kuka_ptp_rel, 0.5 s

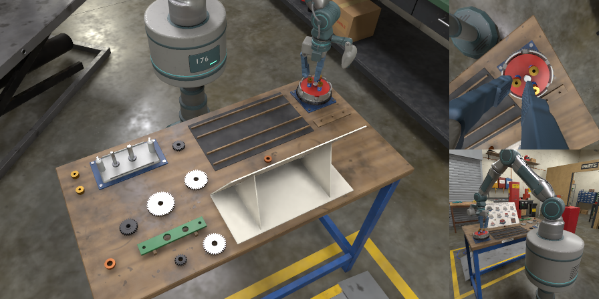R joints -25 41 98 1 40 81, 554 250 110, 1 2 -100, 83 55 2, 24. Torso joints 274. Base. Camera 1384 -624 1084, -55 32 -77, 52 86 -1

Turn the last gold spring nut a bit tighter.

PTP_REL {A1 -0.44, A2 0.99, A3 -2.08, A4 0.38, A5 1.29, A6 -57.00}
